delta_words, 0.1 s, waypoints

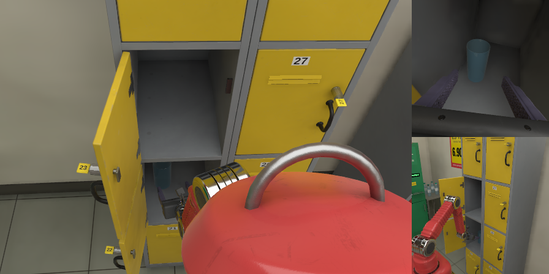R -35 1241 738, -25 54 80, 96 3 27, 91. Camera 1410, 5 78 62, 100 -7 0

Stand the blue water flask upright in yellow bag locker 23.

R left 13 down 51 away 17 tipaway 8 tipleft 1
